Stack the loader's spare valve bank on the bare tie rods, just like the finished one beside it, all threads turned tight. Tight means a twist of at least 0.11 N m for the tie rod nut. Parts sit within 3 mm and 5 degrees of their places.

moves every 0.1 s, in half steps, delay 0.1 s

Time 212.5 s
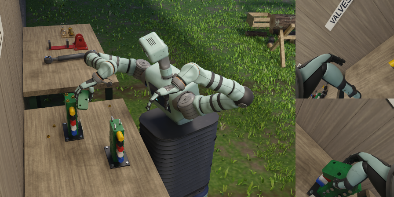C530 R431726630479598495407479469051t515509605i520572606m505572605e430701707 L520687556472594482579533551081t513511603i520412605m505410605e617686584

R538548524535494501500e515468480
R534552531535498501500e518464477
R528554535535502501500e521468475
R523558539536504500500t500534491e520476471
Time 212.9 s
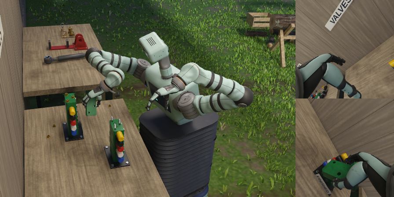C530 R439738635477595519409486460051t516509605i520572606m506572605e434694702 L520687556472594482579533551081t513511603i520412605m505410605e617686584

R520560541536506500500e519482468
R516556541534508501500e520484467
R514550541531510502500e523484463
R511546535528508503500e522494459
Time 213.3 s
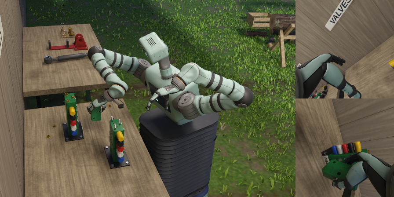C530 R443752645478586545408496462051t516509605i520572606m506572605e439690695 L520687556472594482579533551081t513511603i520412605m505410605e617686584

R509540529523508506500
R505532523519508506500t498534491e519502462
R504526518516506503500e519498468
R505518516512506502500
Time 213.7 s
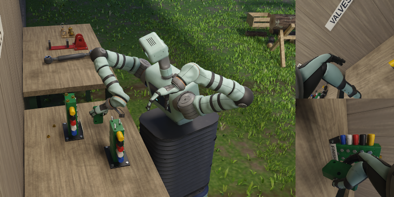C530 R444762652478576562405499468051t516509605i520572606m506572605e443688686 L520687556472594482579533551081t513511603i520412605m505410605e617686584

R504512512508504503500
R504504508
hold
hold
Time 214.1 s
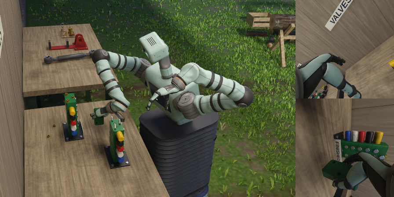C530 R445767654479571567405500470051t515509605i520572606m506572605e446689683 L520687556472594482579533551081t513511603i520412605m505410605e617686584

R502492501
E500503
E498519
E495548
Rt498533491 E491582
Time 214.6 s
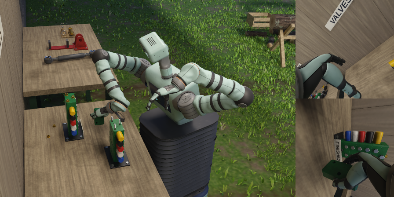C530 R445766654479571567405500470051t515509605i520572606m506572605e446689683 L520687556472594482579533551081t513511603i520412605m505410605e617686584

E488609
E487621
E487617
E490595
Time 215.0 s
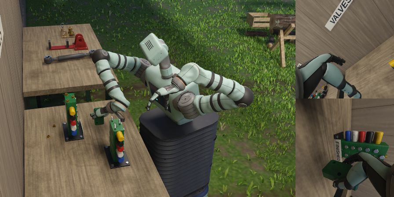C530 R445766654479571567405500470051t513509605i520572606m506572605e446689683 L520687556472594482579533551081t513511603i520412605m505410605e617686584

E493560
hold
hold
hold
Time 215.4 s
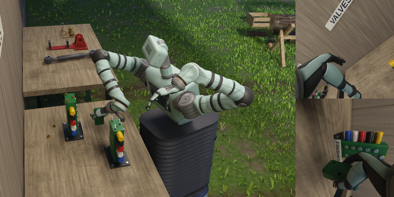C530 R445766654479571567405500470051t513509605i520572606m506572605e446689683 L520687556472594482579533551081t513511603i520412605m505410605e617686584

hold
hold
hold
R501508502504500501500
R502522500507500504500
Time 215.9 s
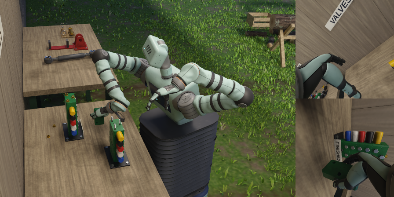C530 R445767654479571567405500470051t513509605i520572606m506572605e446689683 L520687556472594482579533551081t513511603i520412605m505410605e617686584

R502526500505500503500
R502520500504500501500
R501514502
R501508502
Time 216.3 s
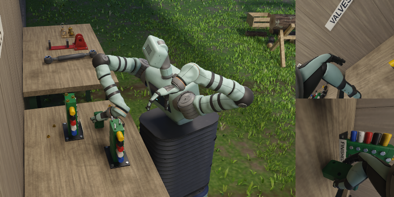C530 R445773654478567571404500470051t513509605i520572606m506572605e447693678 L520687556472594482579533551081t513511603i520412605m505410605e617686584

hold
hold
hold
R500500502t500526495i499488499m500488498
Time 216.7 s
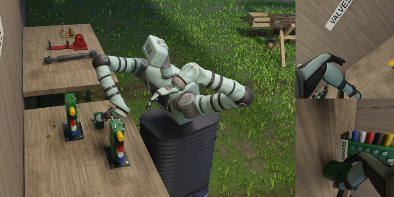C530 R445774654478567570405500470051t512508604i520572605m506572605e446694678 L520687556472594482579533551081t513511603i520412605m505410605e617686584

Rt500509500i500496500m500496500
R501498502t501500500i500501500m500501500
Rt501499500i500502500
Rt501500500i500503500m500503500
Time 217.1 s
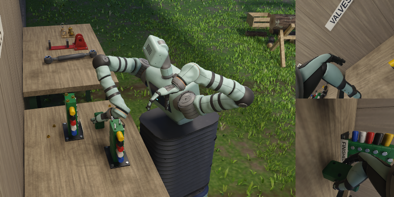C530 R445774654478568570405500470054t511506604i520572605m506573605e446694677 L520687556472594482579533551081t513511603i520412605m505410605e617686584

R500496502t501499500i500503500m500503500
Rt501495500i500506500m500506500
Rt501488499i500511500m500510500
Rt501486499i500513499m500514500
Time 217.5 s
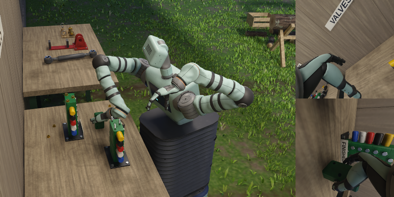C530 R445774654478568570405500470063t512502604i520578606m506577606e446694678 L520687556472594482579533551081t513511603i520412605m505410605e617686584

Rt501488499
Rt500494499
hold
hold
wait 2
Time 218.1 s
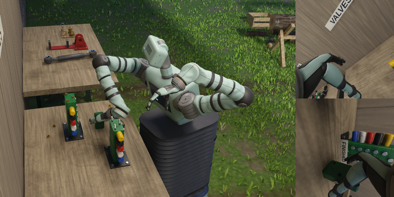C530 R445774654478567570405500470081t513489603i520589604m506590606e446694678 L520687556472594482579533551081t513511603i520412605m505410605e617686584

Rt500501500
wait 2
R501494502
R503478497
R504458493e507480506
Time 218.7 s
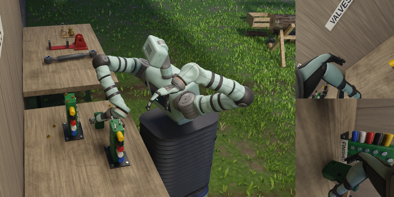C530 R445773654478567571405500470081t513490603i520589604m506590606e447694678 L520687556472594482579533551081t513511603i520412605m505410605e617686584

R505440487e510468511
R506426485e517456513
R505414489e529440516
R504408493e534434521
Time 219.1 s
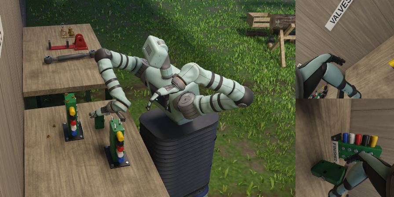C530 R446760651478568570405500470081t513490603i520589604m506590606e449686680 L520687556472594482579533551081t513511603i520412605m505410605e617686584

R502414499
R501428502
R500440502
R500454502
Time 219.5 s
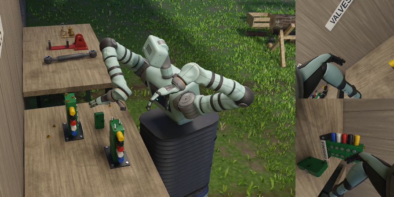C530 R447743650478568570405500470081t513490603i520589604m506590606e456673685 L520687556472594482579533551081t513511603i520412605m505410605e617686584

R500474502
R501490502
hold
hold
hold
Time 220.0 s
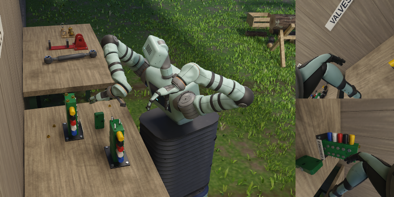C530 R447738650478568570405500470081t513490603i520589604m506590606e458670688 L520687556472594482579533551081t513511603i520412605m505410605e617686584

hold
R499498504
R499498506
hold
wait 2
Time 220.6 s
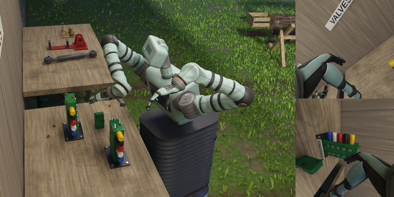C530 R446738650478568570405500470081t513490603i520589604m506590606e458670688 L520687556472594482579533551081t513511603i520412605m505410605e617686584

B499501499
R501498502 B497507493
B493517483
B488528473
B484537465
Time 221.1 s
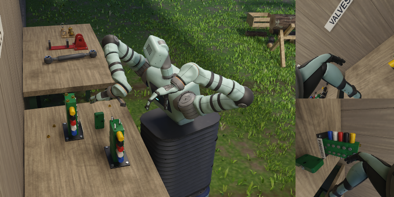C530 R448739652480568571404501473081t513490603i520589604m506590606e461670688 L519687556472594482581533549081t513511603i520412605m505410605e617686581

B482545457
B480551451
B478556446
B476560442
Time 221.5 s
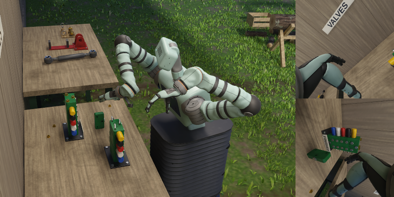C530 R461738653489568573401500485081t513490603i520589604m506590606e478670688 L520687549470594486586533539081t513511603i520412605m505410605e620686562

B476561441
B476561442
B477559444
B478555447
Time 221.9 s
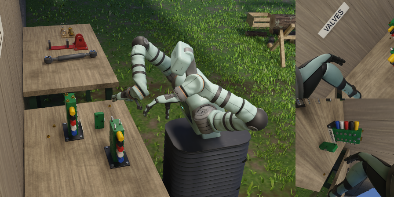C530 R479738653502568574400500503081t513490603i520589604m506590606e502670685 L518687540468594492592533523081t513511603i520412605m505410605e619686536

B480549452
B483542459
B487534467
B490524476
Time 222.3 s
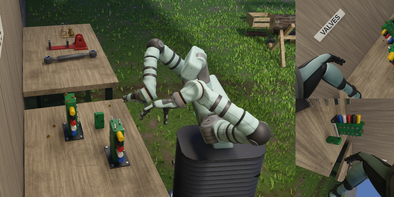C530 R494738651513567573402500517081t513490603i520589604m506590606e521670680 L516687533467594497594533509081t513511603i520412605m505410605e614686515

B494514486
hold
hold
hold
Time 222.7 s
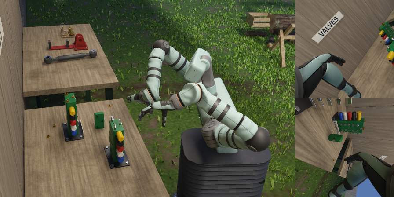C530 R498738650517567572403500522081t513490603i520589604m506590606e526670678 L514687531467594498594533504081t513511603i520412605m505410605e612686508

hold
hold
hold
hold
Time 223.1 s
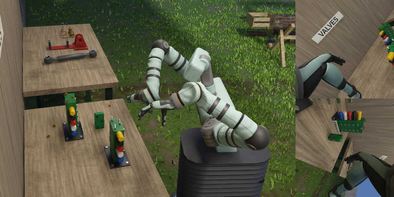C530 R498738650517568572402500522081t513490603i520589604m506590606e527670677 L514687532467594498594533504081t513511603i520412605m505410605e612686508

hold
hold
hold
hold
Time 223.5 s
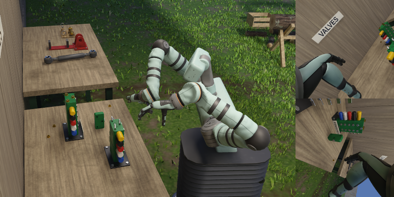C530 R498739651517568572402500522081t513490603i520589604m506590606e526670677 L514687532467594498594533504081t513511603i520412605m505410605e612686508

hold
hold
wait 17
R501498502
R493498504494500495500
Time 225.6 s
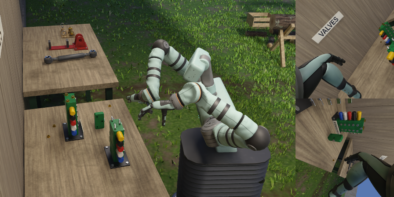C530 R498739650517568572402500522081t513490603i520589604m506590606e526670677 L514687532467594498594533504081t513511603i520412605m505410605e612686508

R483500507488500489500
R474502510481500485500
R467504509476500482500
R462504511474500481500
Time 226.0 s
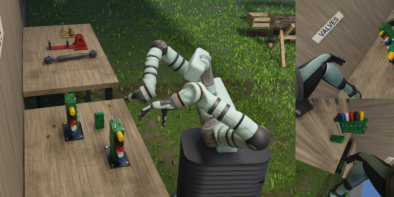C530 R494739651522572566403509522081t513490603i520589604m506590606e523673683 L514687532467594498594533504081t513511603i520412605m505410605e612686508

R458504514471500479500
R457504518469500480500
R457506518468500482500e477558559
R458506520468500484500
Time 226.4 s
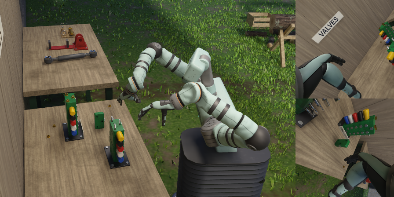C530 R485741653534580550406529518081t513490603i520589604m506590606e518682696 L514687532467594498594533504081t513511603i520412605m505410605e612686508

R459506522466500485500
R460506522465498487500
R460506522466498489500
R461506524464500490500
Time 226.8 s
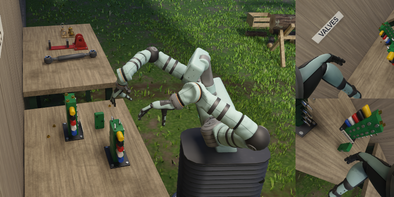C530 R476743656544585529410544508081t513490603i520589604m506590606e515693707 L514687532467594498594533504081t513511603i520412605m505410605e612686508

R462506526462500492500
R462508528463500496500
R462508528463500496500
R464508527464500498500
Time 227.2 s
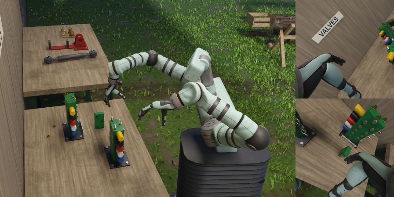C530 R467745661549587505413550495081t513490603i520589604m506590606e515703716 L514687532467594498594533504081t513511603i520412605m505410605e612686508

R464508527463500500500
R465510529461502503500
R467510530464502504500
R467510530464504506500
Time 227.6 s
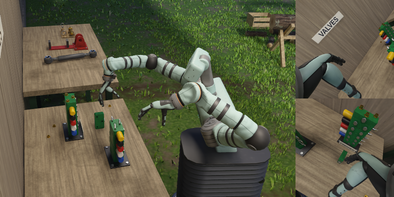C530 R458748666550584480414547481081t513490603i520589604m506590606e517712722 L514687532467594498594533504081t513511603i520412605m505410605e612686508

R467512528463504509500
R468514526463504511500
R470514527465506510500
R472516525465506510500
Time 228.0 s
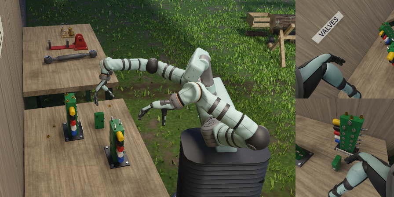C530 R450751671545578456411535471081t513490603i520589604m506590606e519720727 L514687532467594498594533504081t513511603i520412605m505410605e612686508

R473518522464508512500
R476520517465508514500
R479522512467508514500
R482526503468506511500
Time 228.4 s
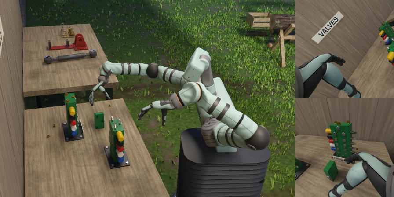C530 R443755676535567435407519469081t513490603i520589604m506590606e521730730 L514687532467594498594533504081t513511603i520412605m505410605e612686508

R488528495472506510500
R496530485475504507500e504556486
R500528479479502506500e501554483
R503522482485500504500e501542483
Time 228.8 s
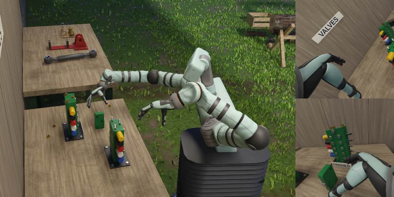C530 R440761674528554420405505470081t513490603i520589604m506590606e522742729 L514687532467594498594533504081t513511603i520412605m505410605e612686508

R504516486488500503500e500532485
Re499518488
hold
hold
